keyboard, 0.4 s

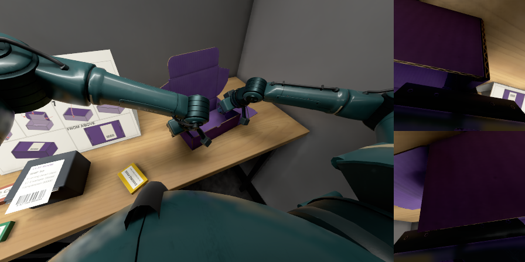R 110 377 478, -33 78 54, -84 1 -54, 3. L -66 373 350, -31 82 48, -84 0 -55, 15. Base. Head -16 48. Camera 398, 0 74 67, 100 0 0

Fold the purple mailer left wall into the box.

R> a39 s25 x3 L> a38 r2 s25
